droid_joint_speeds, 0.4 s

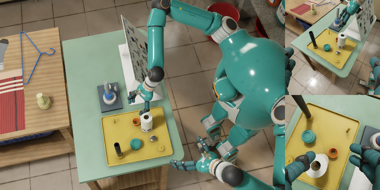R joints 121 60 -116 113 -102 50 -16, 528 -161 210, 46 3 -89, 15 -99 5, 59, tips 0 -38 146, 12 37 147, -12 37 147. L joints 52 64 -4 107 -72 82 -115, 464 190 384, 26 -77 -59, -95 -30 -4, 126, tips 0 75 145, 12 -74 147, -12 -74 147. Torso joints 479. Base. Camera 775 521 1660, -18 -44 -88, -90 44 -3

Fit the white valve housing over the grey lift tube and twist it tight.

[-0.09, 0.06, -0.05, 0.24, -0.02, -0.29, -0.43, 0.53, 0.000, 0.000, 0.000, 0.000, 0.000, 0.000, 0.000, 0.000, 0.000, 0.00, 0.00, 0.00, 0.00, 0.00, 0.00, 0.00, 0.00, 0.000, 0.000, 0.000, 0.000, 0.000, 0.000, 0.000, 0.000, 0.000, 0.000, 0.000, 0.000, 0.000]
